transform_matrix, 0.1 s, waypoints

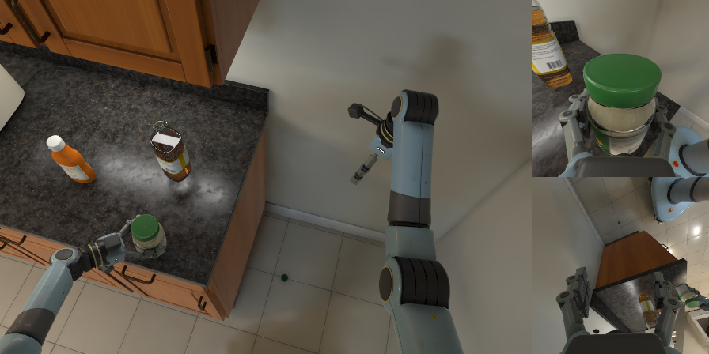R 636 -69 1221, 0 18 -98, -94 34 6, 94. L 398 424 1000, 68 -63 -36, -68 -73 0, 83. Camera 122 27 2039, 45 13 -88, 28 -96 0
right matrix: -0.350 -0.937 0.003 0.636 -0.921 0.345 0.181 -0.069 -0.171 0.061 -0.983 1.221; gripper: 0.094
left matrix: 0.263 -0.681 0.684 0.398 -0.250 -0.732 -0.634 0.424 0.932 -0.004 -0.362 1.000; gripper: 0.083

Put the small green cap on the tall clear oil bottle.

right matrix: -0.338 -0.941 0.003 0.637 -0.924 0.333 0.185 -0.069 -0.175 0.060 -0.983 1.221
left matrix: 0.198 -0.666 0.720 0.391 -0.183 -0.746 -0.640 0.430 0.963 -0.005 -0.269 0.974; gripper: 0.065
